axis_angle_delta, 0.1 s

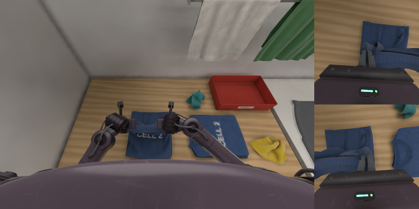R 392 -55 177, 37 0 -93, 0 -100 0, 6. L 393 160 176, 37 0 -93, 0 -100 1, 5. Base. Head 0 58. Camera 123 1 820, 53 0 -85, 0 -100 0

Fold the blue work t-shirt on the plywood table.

right position: -0.3 -0.1 -0.1; gripper: 0.7
left position: -0.3 0.0 0.0; rotation: 0.95 -0.18 0.26 0.1; gripper: 0.0
base: 0.3 0.0 0.0
